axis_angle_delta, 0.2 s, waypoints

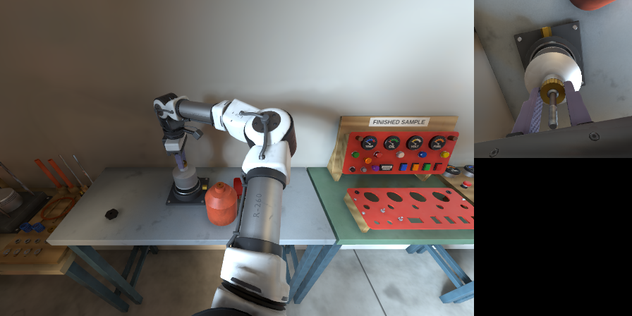R 827 80 1015, -1 -1 -100, -99 17 0, 30. Base. Camera 254 -17 1472, 76 -15 -63, -20 -98 0

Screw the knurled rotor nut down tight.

position: 0.0 -0.1 0.0; rotation: 0.04 0.04 -1.00 1.3; gripper: 4.0
base: 0.0 0.0 0.0
